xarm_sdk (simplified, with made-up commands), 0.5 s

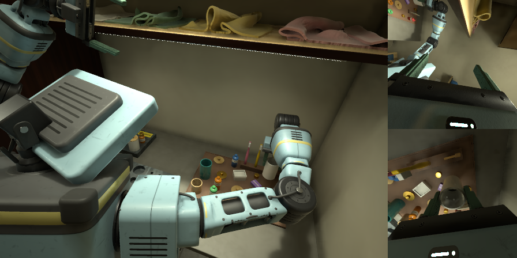R 418 -669 132, 1 -1 -100, -36 -93 0, 54. L 355 -130 647, -22 -92 -32, -4 -31 95, 110. Base. Camera -203 -317 734, 82 -2 -57, 0 -100 3
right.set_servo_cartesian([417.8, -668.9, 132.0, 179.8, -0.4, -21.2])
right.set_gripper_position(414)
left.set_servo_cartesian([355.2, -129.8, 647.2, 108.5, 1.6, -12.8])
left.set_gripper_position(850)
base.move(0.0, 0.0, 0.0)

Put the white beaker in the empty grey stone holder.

right.set_servo_cartesian([432.8, -552.3, 166.5, 180.0, -0.3, -21.2])
right.set_gripper_position(353)
left.set_servo_cartesian([355.2, -129.3, 647.2, 108.4, 1.6, -12.8])
base.move(-0.1, 0.2, 0.0)
